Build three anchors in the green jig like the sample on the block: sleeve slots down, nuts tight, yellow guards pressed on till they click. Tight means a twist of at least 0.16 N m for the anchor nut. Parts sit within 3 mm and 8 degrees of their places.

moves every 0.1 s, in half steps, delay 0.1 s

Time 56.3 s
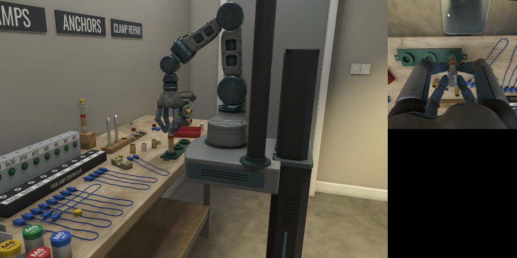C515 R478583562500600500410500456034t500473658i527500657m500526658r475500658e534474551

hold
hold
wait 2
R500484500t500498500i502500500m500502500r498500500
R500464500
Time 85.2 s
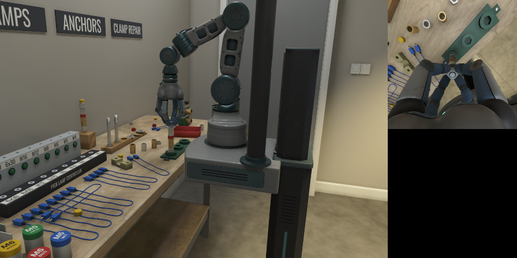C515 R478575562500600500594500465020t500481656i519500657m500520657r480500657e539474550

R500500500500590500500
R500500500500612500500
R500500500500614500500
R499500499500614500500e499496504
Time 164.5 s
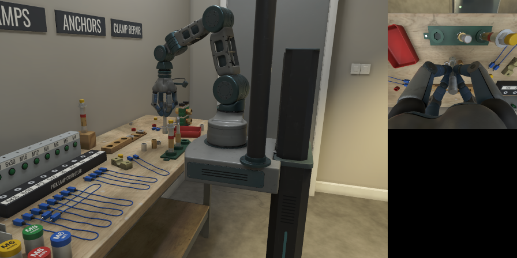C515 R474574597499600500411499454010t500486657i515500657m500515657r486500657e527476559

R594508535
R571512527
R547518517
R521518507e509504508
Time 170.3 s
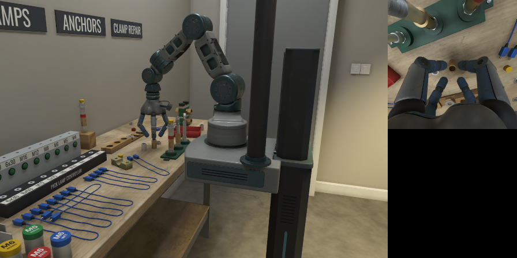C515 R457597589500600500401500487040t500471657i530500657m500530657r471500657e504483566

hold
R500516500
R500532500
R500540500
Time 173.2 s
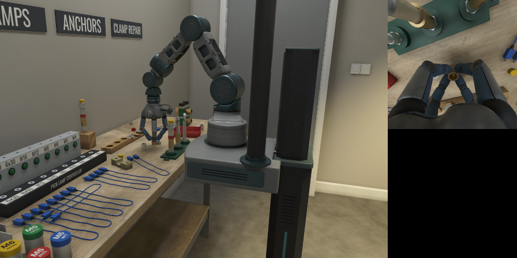C515 R458597590500600500401500486018t500483657i520500657m500520657r482500657e507481565

R554422521
R564424525
R566426527
R566426527
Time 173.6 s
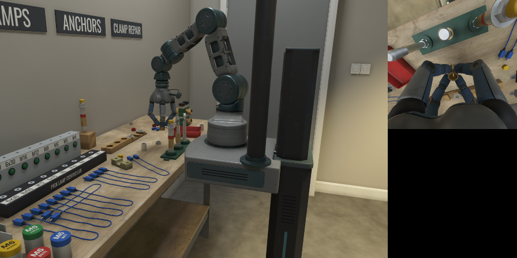C515 R470581594500600500401500486018t500483657i520500657m500520657r482500657e523476560

R566428527
R563428527
R559432525
R551448521
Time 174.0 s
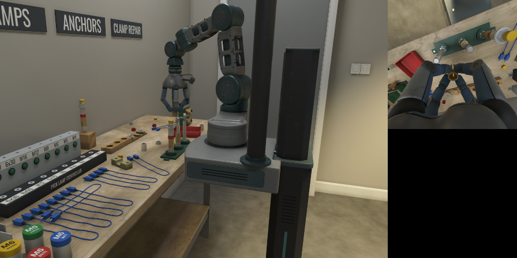C515 R483565599500600500401500486018t500483657i520500657m500520657r482500657e536474555

R540468516
R526496511
R513516507
R504522504
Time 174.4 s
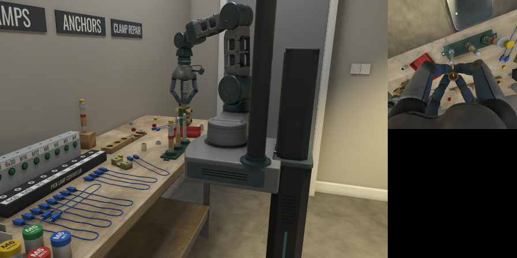C515 R491561602500600500401500486018t500483657i520500657m500520657r482500657e539474553

R501518501
R500510500
hold
hold
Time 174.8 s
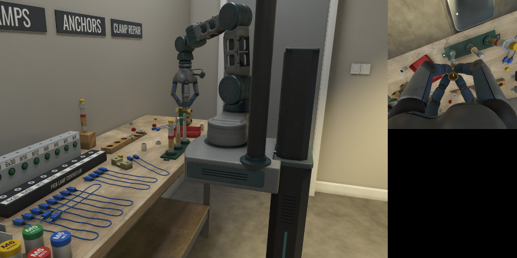C515 R491564603500600500401500487018t500483657i520500657m500520657r482500657e539474554

hold
R500508500
R500516500
R500518500
R499520499
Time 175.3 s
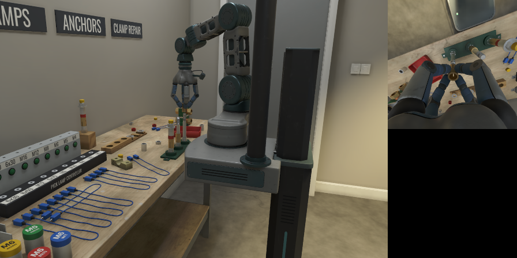C515 R491566603500600500401500486018t500483657i520500657m500520657r482500657e538474555

R499528499e499504513
R500538500
R503558500
R500576500
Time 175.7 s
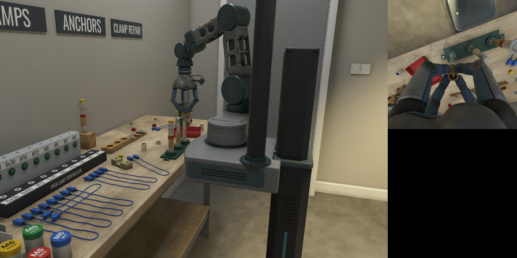C515 R492573602500600500401500486018t500483657i520500657m500520657r482500657e536475558

R500588500
R501586499
R501570499
R500548500t500506497i492500496m500491495r508500496
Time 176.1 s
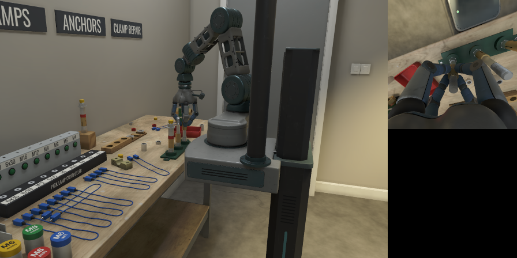C515 R491591602501600500401500486018t500483657i520500657m500520657r482500657e529478565

R500524500t500502499i497500499m500497499r503500499
R500508500t500499500i501500500m500501500r499500500
Rt500497500i503500500m500503500r497500500
Rt500495500i505500500m500505500r495500500
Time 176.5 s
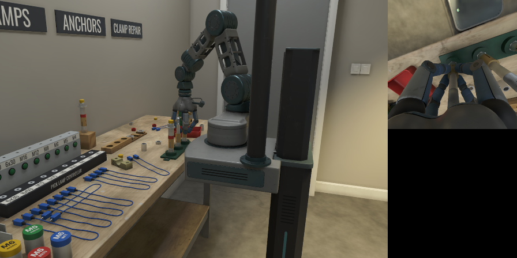C515 R491595602500600500401500487021t500482658i521500657m500522657r481500657e527479567

Rt500487500i511500500m500511500r489500500
Rt500490500i508500500m500508500r491500500
Rt500494500i504500500m500504500
hold
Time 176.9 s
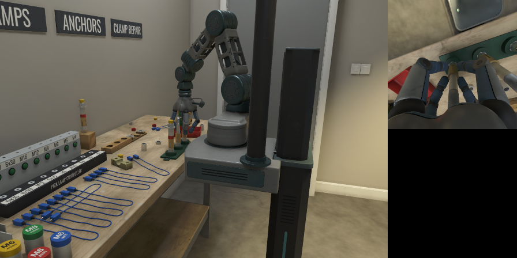C515 R491596602500600500401500487041t500471657i530500657m500530657r472500657e527479567

Rm500499500
hold
hold
R500486500
R500470500
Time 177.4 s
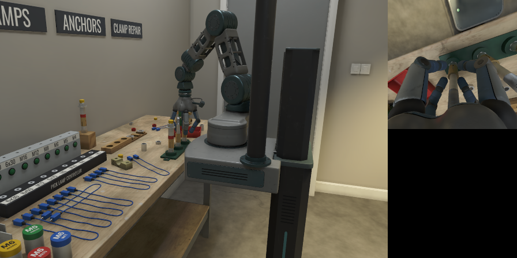C515 R491595602500600500401500487040t500471657i529500657m500530657r471500657e528479566

R500448500
R500430500
R500414500
R500406500
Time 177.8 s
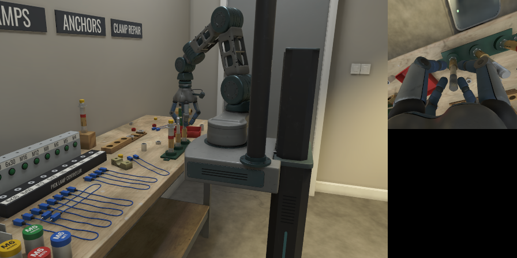C515 R491581602500600500401500487040t500471657i529500657m500530657r471500657e534475560

R500402500
R500402500
R500404500
R497412500
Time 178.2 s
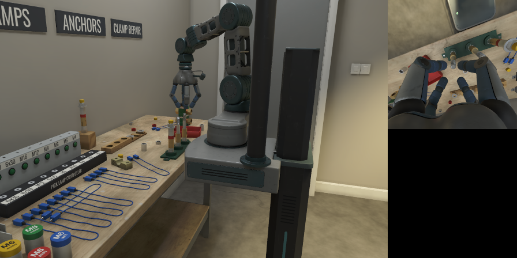C515 R492560602500600501401500487040t500471657i529500657m500530657r471500657e540474553

R497430500
R500450500
R500472500
hold
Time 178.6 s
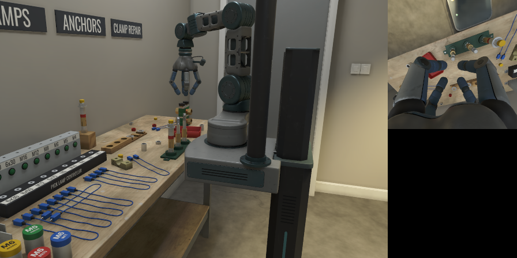C515 R491549602500600500401500486040t500471657i529500657m500530657r471500657e541474551

hold
hold
hold
B499500498
B497500492
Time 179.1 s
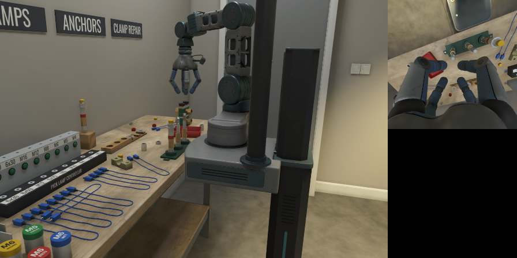C515 R491549602500600500401500486040t500471657i529500657m500530657r471500657e541474551

B495500483
B492500472
R503500500 B489500463
B486501455
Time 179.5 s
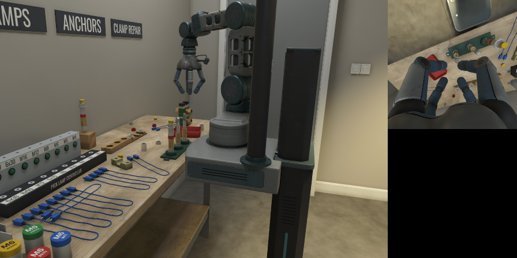C515 R500549605500600500400500492040t500471657i529500657m500530657r471500657e548474550

B484501449
B482501443
B480501437
B478501430
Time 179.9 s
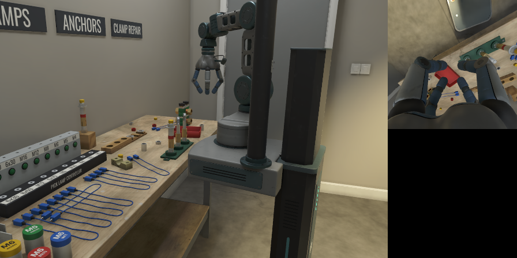C515 R524549608500600500400500509040t500471657i529500657m500530657r471500657e563474546

R503500500 B477502426
B476502423
B475502421
B475502421
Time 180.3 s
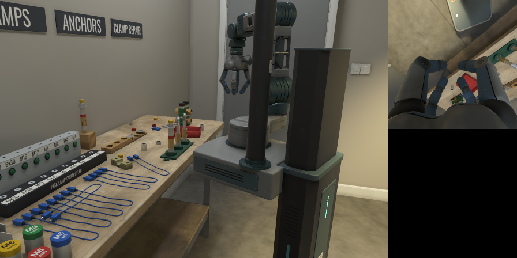C515 R557549606500600500405500531040t500471657i529500657m500530657r471500657e582474536

B475502420
B475502421
B475502422
B476502425
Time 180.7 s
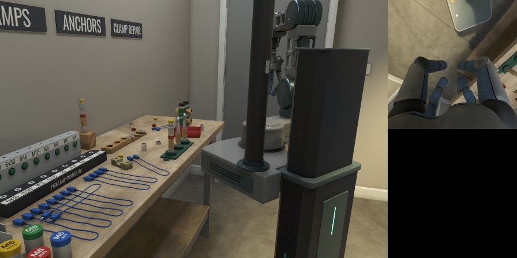C515 R592549595500600500416500554040t500471657i529500657m500530657r471500657e598474521

B478502429
B480502435
B481502441
R499498501 B483501447
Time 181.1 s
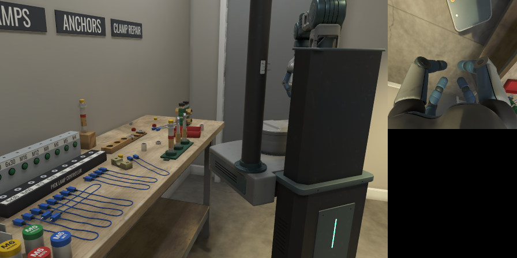C515 R619549579500600500429500570040t500471657i529500657m500530657r471500657e609474506

B485501454
B488501461
B490501469
R499500501 B493501478
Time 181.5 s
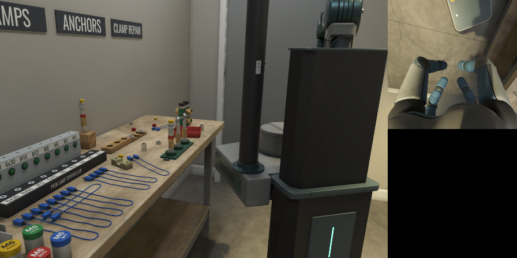C515 R633549566500600500439500579040t500471657i529500657m500530657r471500657e614474496

B496501487
R497502503 B500501494
B506501492
R499500501 B515501483
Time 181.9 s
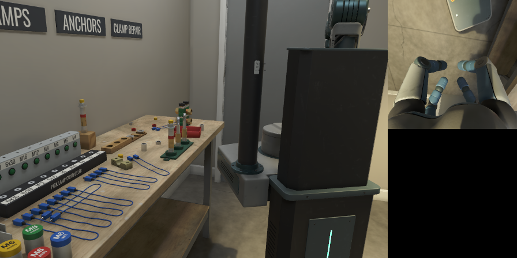C515 R636549563500600500442500581040t500471657i529500657m500530657r471500657e614474496

B524500470
R501500501 B532499456
B539498446
B547498440
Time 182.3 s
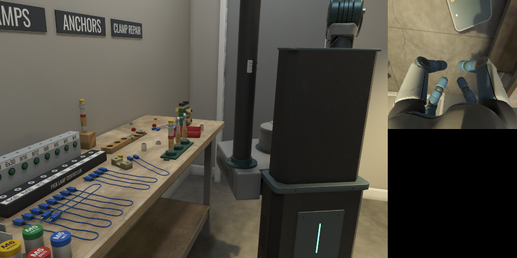C515 R642549569500600500449500586040t500471657i529500657m500530657r471500657e615474504

B553497434
B558496426
B563495421
R501500499 B566494420
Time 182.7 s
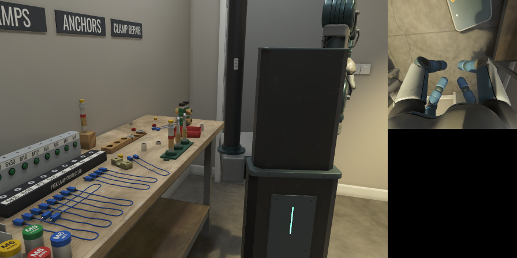C515 R658549577500600500467500594040t500471657i529500657m500530657r471500657e619474521

B568494418
B569494419
B568494421
B566494423
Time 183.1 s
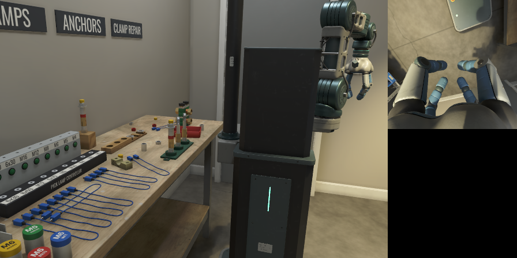C515 R680549583500600500491500600040t500471657i529500657m500530657r471500657e628473538

B563494428
B560495434
B554495441
R500500500 B548496448
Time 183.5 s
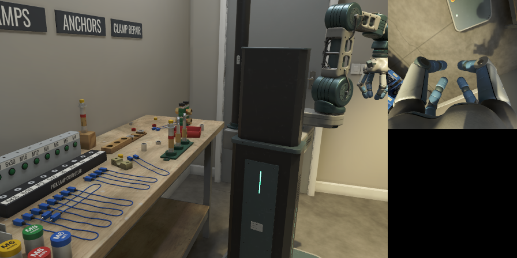C515 R701549585500600500513500599040t500471657i529500657m500530657r471500657e639474552

B541497456
R500500500 B533497466
B525498474
B516498485
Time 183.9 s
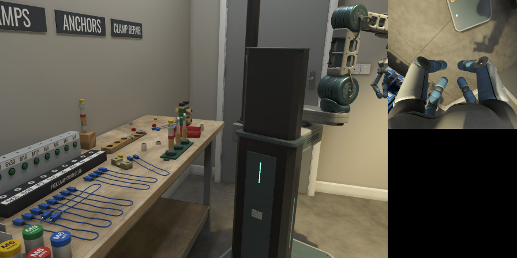C515 R714549583500600500527500596040t500471657i529500657m500530657r471500657e647474558

R499498501 B507498495
B502498501
B501498505
B503498510
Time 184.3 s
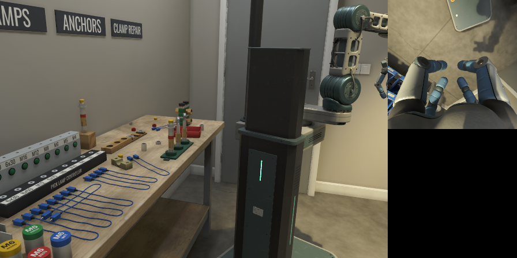C515 R716549584500600500528500596040t500471657i529500657m500530657r471500657e649474560

B505498517
B506499525
B508499532
R499500501 B509499536
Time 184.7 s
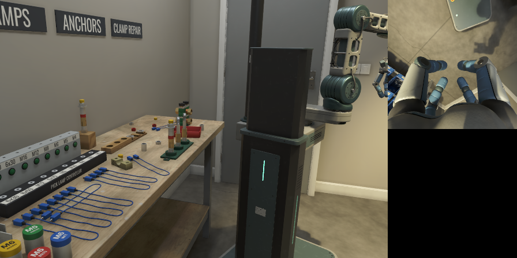C515 R716549592500600500522500597040t500471657i529500657m500530657r471500657e651474565

B511499542
B512499549
B514499555
B515499561
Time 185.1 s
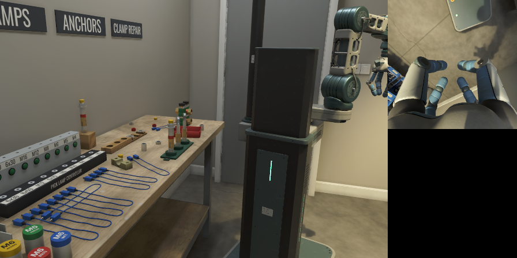C515 R717549609500600500511500599040t500471657i529500657m500530657r471500657e655474574

R500500503 B517500566
B518500571
R500500503500498500500 B519500575
R500500500 B519500579
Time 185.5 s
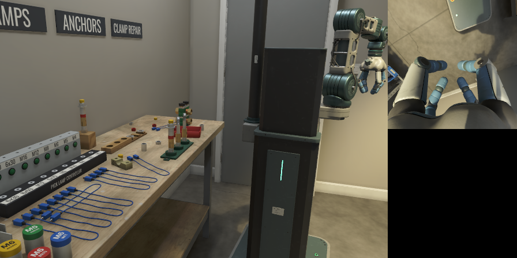C515 R713549634500600500493500600040t500471657i529500657m500530657r471500657e659474589

B520501583
B522501586
B523501588
B523502591
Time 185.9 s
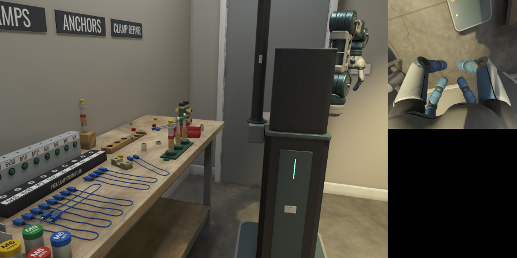C515 R703549663500600500471500596040t500471657i529500657m500530657r471500657e660474608

B523502594
B523502594
R499500501 B524502594
B524503595
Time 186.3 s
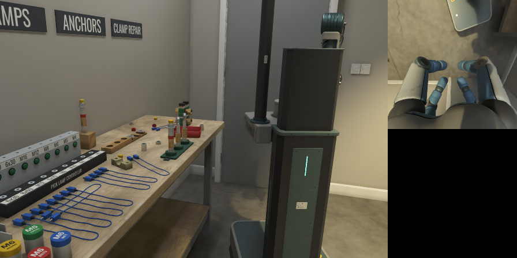C515 R683549693500600500448500585040t500471657i529500657m500530657r471500657e655474629

B524503595
B524503594
B525503592
B524503591
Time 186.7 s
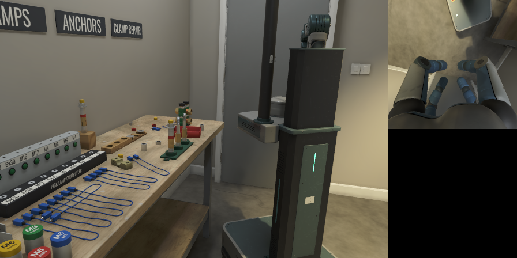C515 R655549718500600500427500568040t500471657i529500657m500530657r471500657e645474649

B524503589
B523503586
B523503583
B522503580
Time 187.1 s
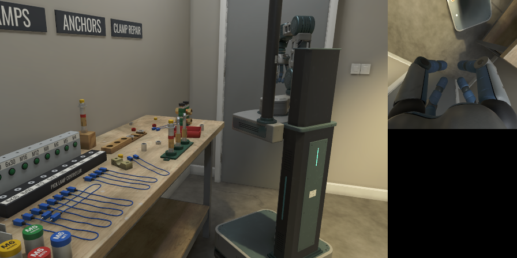C515 R623549734500600500412500547040t500471657i529500657m500530657r471500657e631474665

B521503576
R501500499 B520502572
B519502568
B518502565
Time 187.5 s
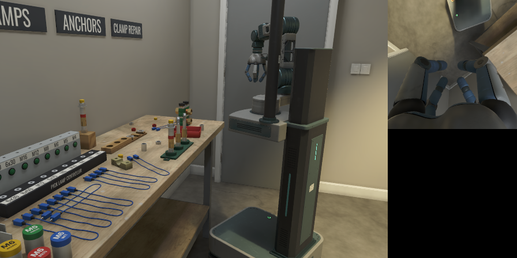C515 R591549741500600500403500526040t500471657i529500657m500530657r471500657e615474676

B517502562
B516502557
B515502552
B514502547
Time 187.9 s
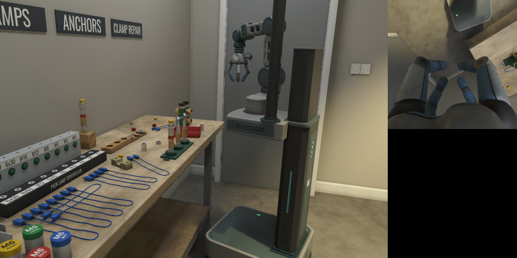C515 R565549741500600500400500507040t500471657i529500657m500530657r471500657e601474682

B512502543
B510502538
B509502533
B508502528
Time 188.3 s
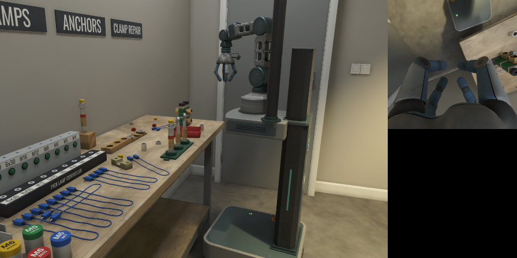C515 R547549739500600500400500494040t500471657i529500657m500530657r471500657e591474684

R501500501 B507501524
B505501518
R503500500500502500500 B503501513
B502501508
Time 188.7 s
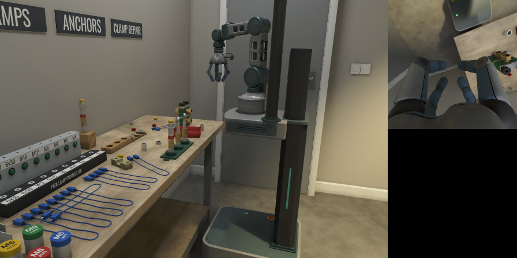C515 R538549737500600500401500488040t500471657i529500657m500530657r471500657e586474685

hold
hold
hold
hold
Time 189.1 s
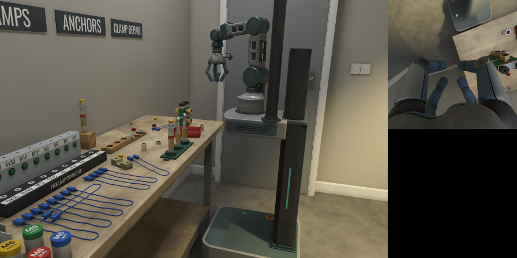C515 R537549736500600500401500488040t500471657i529500657m500530657r471500657e586474685

hold
R491494495 B500500500
R480490486500498500500
R454492470500496500500
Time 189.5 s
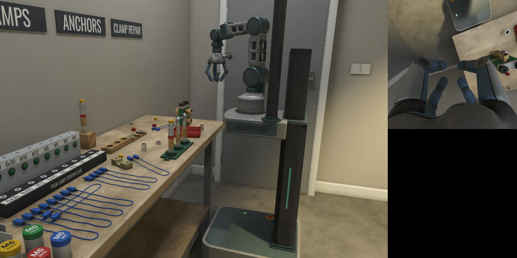C515 R535548735500600500401500487040t500471657i529500657m500530657r471500657e585473685

R432496455500494500500
R415500444500494500500
R408502440500492500500
R405504437500492500500
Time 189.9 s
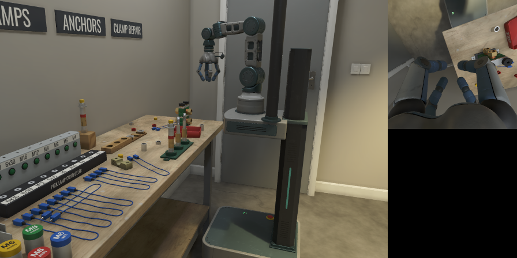C515 R518548725501600501402501482040t500471657i529500657m500530657r471500657e578474686

R405510437499492501500
R405516437499492501500
R408524437499492501500
R409532439500492500500
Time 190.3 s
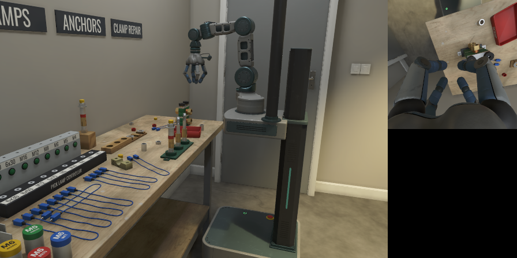C515 R498551712501600500403501477040t500471657i529500657m500530657r471500657e565474688

R411538440500492500500
R411542443499492501500
R412546444499492501500
R415548444500492503500
